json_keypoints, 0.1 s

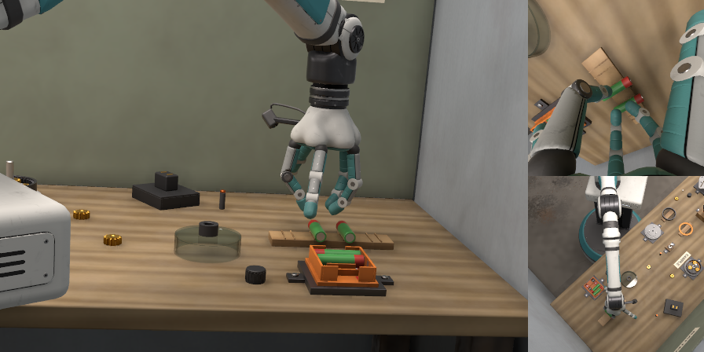R 734 193 66, 0 0 -100, 84 -54 0, 30, tips 0 -23 146, 113 -37 129, 13 19 147, -13 18 147, -112 -37 129. Base. Camera -136 -695 372, 63 75 -21, 77 -63 7
{"arm": {"points": [733.6, 193.1, 185.7, 712.7, 206.1, 65.6, 754.4, 179.4, 65.7], "thumb": [0.0, -22.6, 146.3], "index": [113.0, -36.9, 128.9], "middle": [13.5, 18.6, 146.7], "ring": [-13.2, 18.4, 146.6], "little": [-112.3, -36.8, 128.9]}, "base": [0.0, 0.0, 0.000]}

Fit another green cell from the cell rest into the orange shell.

{"arm": {"points": [733.7, 192.8, 183.2, 712.7, 206.0, 63.2, 754.6, 179.0, 63.2], "thumb": [0.0, -22.7, 146.3], "index": [112.4, -37.1, 128.8], "middle": [13.0, 19.0, 146.6], "ring": [-13.9, 18.5, 146.3], "little": [-112.4, -36.8, 128.8]}, "base": [-0.1, 0.0, 0.000]}
